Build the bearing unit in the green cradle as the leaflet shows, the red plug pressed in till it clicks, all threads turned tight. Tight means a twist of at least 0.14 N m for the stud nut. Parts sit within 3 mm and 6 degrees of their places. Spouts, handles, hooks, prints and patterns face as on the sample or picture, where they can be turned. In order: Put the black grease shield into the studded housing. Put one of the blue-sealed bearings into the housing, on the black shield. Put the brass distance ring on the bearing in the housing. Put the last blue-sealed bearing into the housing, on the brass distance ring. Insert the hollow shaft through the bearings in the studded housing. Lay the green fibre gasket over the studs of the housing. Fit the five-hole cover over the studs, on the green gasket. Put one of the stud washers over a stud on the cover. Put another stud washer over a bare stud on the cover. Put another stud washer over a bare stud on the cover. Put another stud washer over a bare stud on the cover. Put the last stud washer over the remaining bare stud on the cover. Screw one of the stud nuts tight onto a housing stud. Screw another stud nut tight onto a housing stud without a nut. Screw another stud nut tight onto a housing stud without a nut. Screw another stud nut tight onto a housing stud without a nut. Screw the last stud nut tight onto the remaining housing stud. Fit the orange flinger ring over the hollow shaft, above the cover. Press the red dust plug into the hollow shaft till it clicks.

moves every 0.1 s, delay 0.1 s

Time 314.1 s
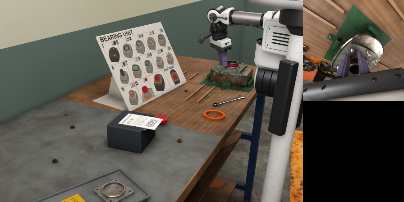C522 R578603617522597508466500594021e632550551

R482476490501506501505
R470475484502511502500
R460475478502514502500
R455475475502516502500
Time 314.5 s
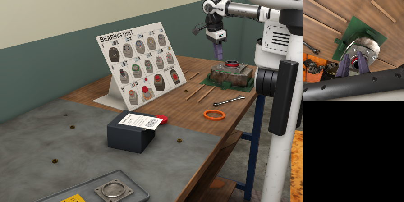C522 R569594613521597508476497597021e628545552

R453475473503517503500
R454477472503518503500
R454479471503518503500
R453483469502518503500
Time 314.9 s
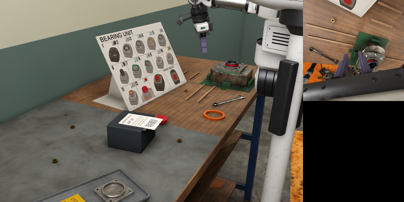C522 R551584602519598507500493600026e619539554

R453485468502518503500
R453489466502518503500
R454491464502517503500
R454496462502517503500
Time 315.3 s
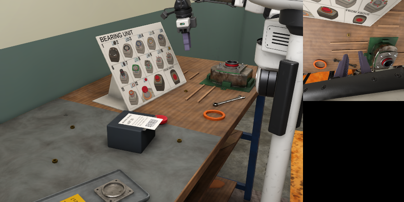C522 R532578589517598506525490596026e608533555

R455498462502518503500e469494503
R454500463502518503500e466505508
R454500465502518503500e463507508
R452500467502517503500
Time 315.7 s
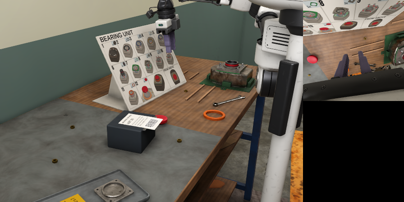C522 R513577573514599505548488587026e595531556

R451500468501518503500
R449499470501518503500
R448500472501518502500e451507498
R447500474502517502500e449511497
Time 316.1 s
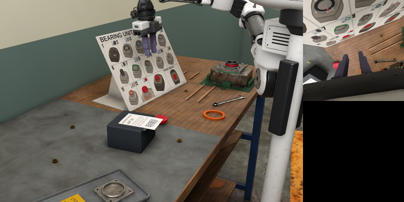C522 R493577561512599504568489572026e578530556

R446501475501517503500
R446500476501517503500
R446499477501518503500
R446499478502517503500
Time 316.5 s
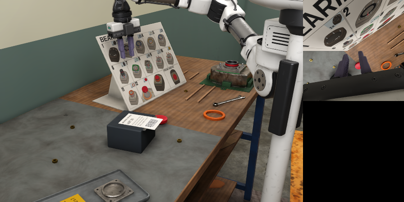C522 R472577551510599503584490554026e558533553

R445500478501517503500
R445502477501518503500
R446504477501519502500
R449509479501519502500
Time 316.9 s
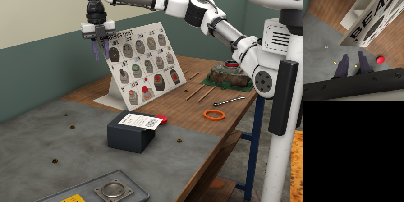C522 R450578541508600502595492531026e537535543

R451514480501519503500
R456520483501520503500
R461526485500520503500
R468533488500520503500
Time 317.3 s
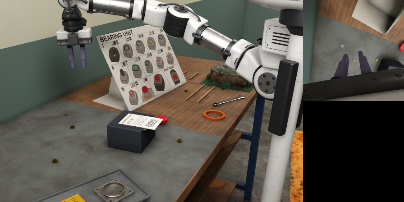C522 R431584533506600501600494504026e518541528

R473539490500520503500
R478545492500520502500
R483550494500520502500
R489553496500519502500
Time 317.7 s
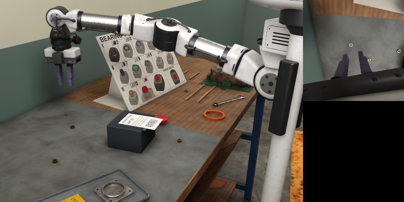C522 R421600529503600500597497476026e509550520

R495552498500517502500
R498541499500513502500
R499528499500508501500
R500513500499504501500
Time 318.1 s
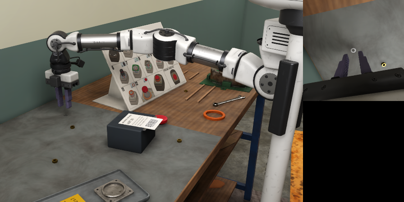C522 R419619528500600500590500456026e509559523

hold
R500500501500500500500
hold
hold
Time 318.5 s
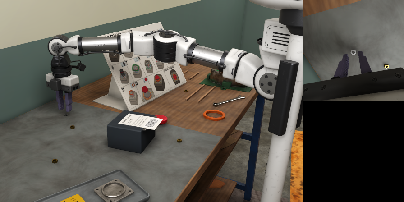C522 R419621528500600500589500454026e509561524

hold
R501501500
R501503500
R501505501
R501506501
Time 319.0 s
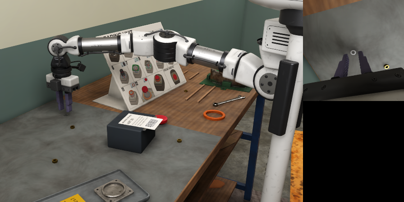C522 R419622528500600500589500454026e509561524

R501506501
R501506501501500500500
R500506501
R500504501
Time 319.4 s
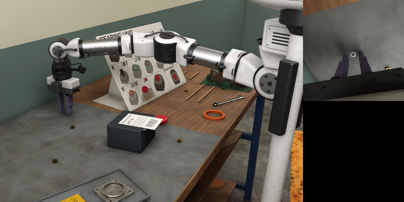C522 R419624529500600500589500455026e510562525

R500503500
R500502500
R499502499
R499502499
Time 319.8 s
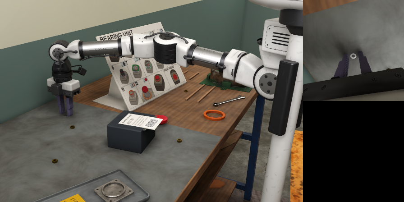C522 R419626529500600501589500455026e510562525

R499502499
R500502499
R499502499
R499503499
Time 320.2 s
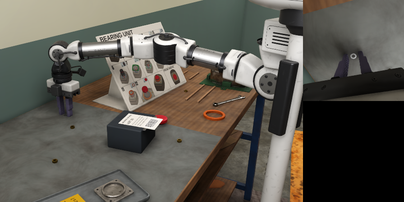C522 R419626528500600501589500454026e509563524

R500500500
hold
hold
hold
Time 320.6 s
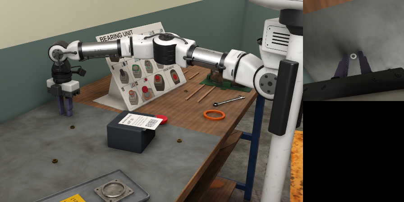C522 R419626528500600501589500455026e509563524

hold
hold
R500501500
R500501500500500500485
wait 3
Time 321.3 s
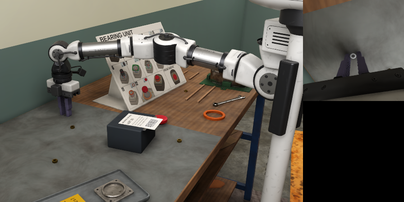C522 R419626528500600501589500455015e509563524

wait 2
R500493500
R500482500500501500500
R500464500500504500500
R500450500500507500500
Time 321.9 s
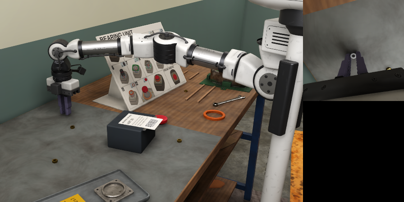C522 R419623528500600501589500454015e509561524

R501441500500509500500
R503440501500510499500
R508441504500512499500
R513443506500513500500
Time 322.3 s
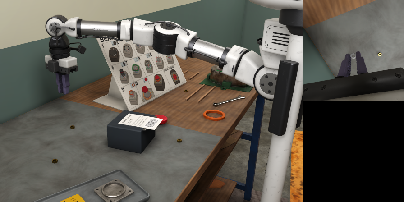C522 R420602529500600501583500444015e509552520

R522446511500514500500
R530452515500514500500
R539461519500514500500
R546470522499514500500
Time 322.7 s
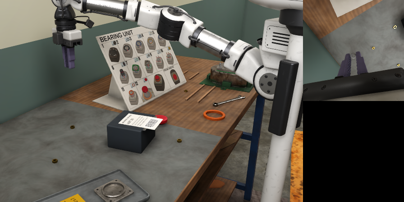C522 R427580533500600501571500430015e515541523

R551480525499513499500
R553488526499512499500
R554496526500511499500e554488535
R555499526500511499500e555495533
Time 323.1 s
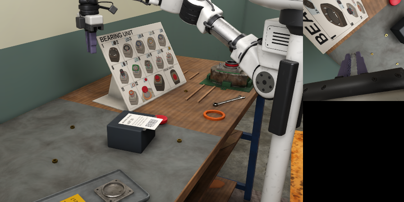C522 R449570543500600501555500417015e540529542

R555500527499510499500e555497528
R555501527499510500500e554498523
R554501527500510500500e553505522
R554501528500511499500e551507519
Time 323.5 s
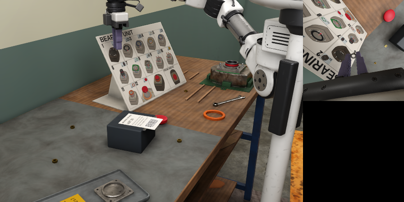C522 R468570553500600500544500410015e557528550

R553500530499511499500e550504513
R553500530499511500500e550500508
R552500531500510500500e549500504
R551500532500510500500e546500501
